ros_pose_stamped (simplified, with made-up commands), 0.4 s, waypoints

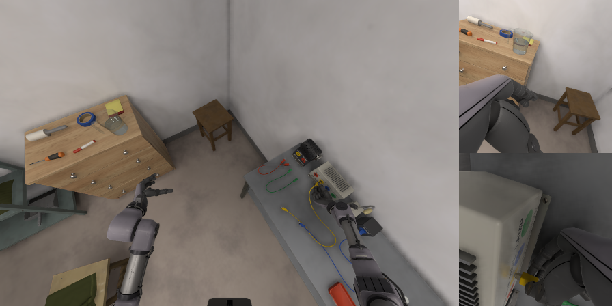R 427 -520 48, 98 16 -8, -7 -2 -100, 6, tips 15 37 124, 21 58 125, 5 58 125, -12 43 56, -28 40 51. L 381 299 272, 52 -54 -67, -56 -80 21, 96, tips 15 12 123, 26 -105 124, 5 -106 125, -16 -106 122, -40 -102 103. Base. Head 0 65. Camera 221 0 938, 42 0 -91, 0 -100 0
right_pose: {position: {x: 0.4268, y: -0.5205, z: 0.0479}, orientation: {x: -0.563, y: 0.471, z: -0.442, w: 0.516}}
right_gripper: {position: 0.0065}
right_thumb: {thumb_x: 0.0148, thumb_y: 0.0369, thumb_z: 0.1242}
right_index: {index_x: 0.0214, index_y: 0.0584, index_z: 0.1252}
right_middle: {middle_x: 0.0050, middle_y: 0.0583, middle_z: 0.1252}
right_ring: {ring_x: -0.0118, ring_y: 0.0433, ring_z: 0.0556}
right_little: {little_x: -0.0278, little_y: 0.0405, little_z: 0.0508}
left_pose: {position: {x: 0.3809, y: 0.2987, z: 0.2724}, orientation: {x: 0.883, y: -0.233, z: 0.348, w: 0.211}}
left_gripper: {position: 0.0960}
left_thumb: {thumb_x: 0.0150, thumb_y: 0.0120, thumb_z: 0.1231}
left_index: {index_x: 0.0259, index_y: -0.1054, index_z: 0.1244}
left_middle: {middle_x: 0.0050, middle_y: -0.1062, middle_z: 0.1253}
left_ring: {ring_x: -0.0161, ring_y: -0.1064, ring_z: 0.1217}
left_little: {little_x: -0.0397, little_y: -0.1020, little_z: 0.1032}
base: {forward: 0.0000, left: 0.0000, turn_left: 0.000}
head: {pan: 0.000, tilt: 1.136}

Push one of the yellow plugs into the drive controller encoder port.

right_pose: {position: {x: 0.4320, y: -0.5277, z: 0.0502}, orientation: {x: -0.561, y: 0.471, z: -0.444, w: 0.516}}
right_gripper: {position: 0.0000}
right_thumb: {thumb_x: 0.0186, thumb_y: 0.0638, thumb_z: 0.1122}
right_index: {index_x: 0.0204, index_y: 0.0433, index_z: 0.1191}
right_middle: {middle_x: 0.0050, middle_y: 0.0454, middle_z: 0.1192}
right_ring: {ring_x: -0.0116, ring_y: 0.0427, ring_z: 0.0558}
right_little: {little_x: -0.0276, little_y: 0.0406, little_z: 0.0508}
left_pose: {position: {x: 0.3808, y: 0.2986, z: 0.2722}, orientation: {x: 0.883, y: -0.233, z: 0.348, w: 0.211}}
left_thumb: {thumb_x: 0.0150, thumb_y: 0.0119, thumb_z: 0.1231}
base: {forward: -0.0001, left: 0.0001, turn_left: 0.000}
head: {pan: -0.001, tilt: 1.135}
